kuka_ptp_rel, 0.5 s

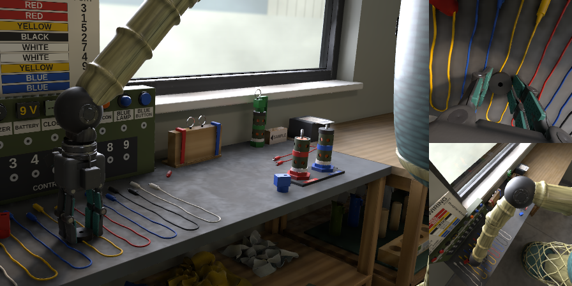R joints 98 -9 41 80 -67 -44 87, 700 208 22, 0 0 -100, -20 -98 0, 43. Torso joints 845. Base. Camera 5 784 423, 54 -80 -24, -82 -57 5

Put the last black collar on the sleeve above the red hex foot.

PTP_REL {A1 4.05, A2 2.86, A3 0.18, A4 5.82, A5 -0.18, A6 0.70, A7 1.04}
GRIP(32.9)
